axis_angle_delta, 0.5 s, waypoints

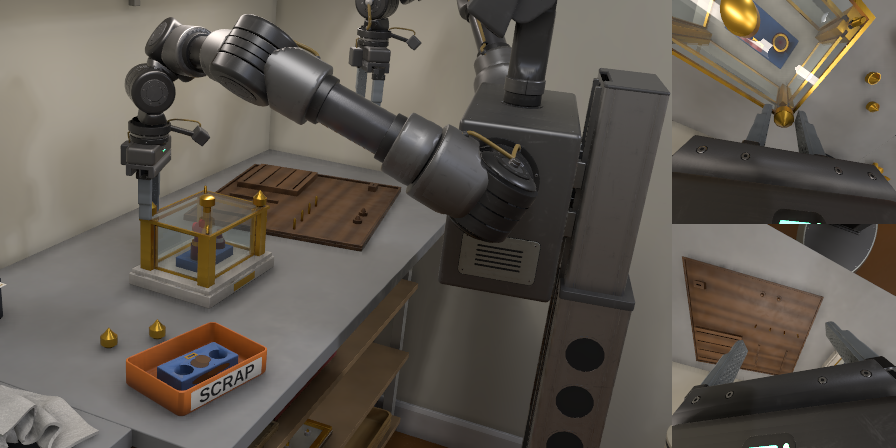R 366 -285 1082, 0 0 -100, -46 89 0, 110. L 640 159 944, 1 0 -100, -19 98 0, 33. Base. Camera 40 1338 1423, 21 -91 -35, -96 -25 8

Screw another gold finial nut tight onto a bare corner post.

right position: 0.1 0.0 0.1
left position: 0.0 0.0 0.0; rotation: 0.01 0.00 -1.00 14.8; gripper: 2.0
base: 0.0 0.0 0.1
